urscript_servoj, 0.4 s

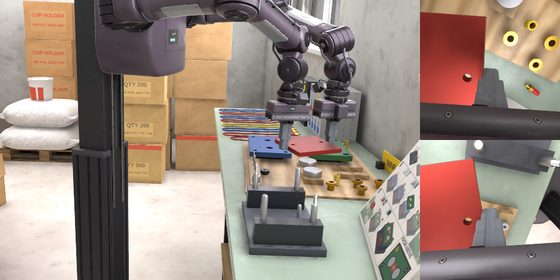R joints 97 12 -112 89 -71 9 44, 467 -24 168, -4 -1 -100, -84 -54 4, 0. L joints 94 6 -114 56 -72 18 86, 589 60 170, -3 -1 -100, 84 55 -3, 0. Torso joints 841. Base. Camera 590 -1230 491, -26 93 -26, 96 28 3
servoj([1.6929, 0.2102, -1.9535, 1.5498, -1.2381, 0.1522, 0.7702]) # right
rq_move(255) # right
servoj([1.6395, 0.0973, -1.9948, 0.9802, -1.2619, 0.3080, 1.4931]) # left
rq_move(255) # left
set_torso([0.841])
set_base([0.000, 0.000, 0.0000])

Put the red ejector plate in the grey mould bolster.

servoj([1.6976, 0.2142, -1.9446, 1.5433, -1.2135, 0.1324, 0.7714]) # right
rq_move(254) # right
servoj([1.6330, 0.0918, -1.9829, 0.9863, -1.2685, 0.3409, 1.4859]) # left
set_base([0.001, -0.004, -0.0224])
